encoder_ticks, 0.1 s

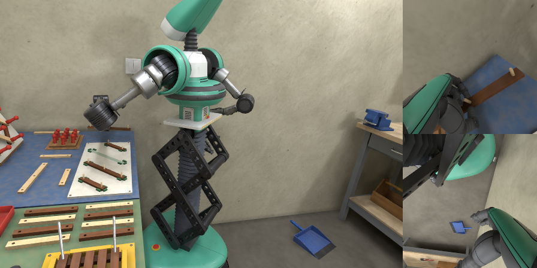R joints -55 10 0 132 0 -109 0, -55 -262 -18, -94 -18 -28, 29 -4 -96, 96, tips 15 -12 123, 21 106 124, 4 106 125, -13 107 122, -28 104 102. L joints 41 42 -58 102 56 -52 -7, 466 64 54, 2 -1 -100, -57 82 -2, 7, tips 18 -30 106, 18 -62 108, 7 -44 67, -10 -42 60, -22 -40 54. Torso joints 317. Base. Camera -528 1099 557, 36 -87 -34, -91 -41 9
1421,2167,2045,3545,2048,805,2047,96,15,-12,123,21,106,124,4,106,125,-13,107,122,-28,104,102,2514,2521,1387,3211,2688,1455,1970,7,18,-30,106,18,-62,108,7,-44,67,-10,-42,60,-22,-40,54,317,0,0,2048

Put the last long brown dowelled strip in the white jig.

1421,2167,2046,3544,2049,805,2046,96,15,-12,123,21,106,124,4,106,125,-13,107,122,-28,104,102,2480,2641,1403,3278,2844,1479,1797,4,17,-32,106,19,-58,106,7,-44,67,-10,-41,61,-21,-40,55,317,0,0,2048
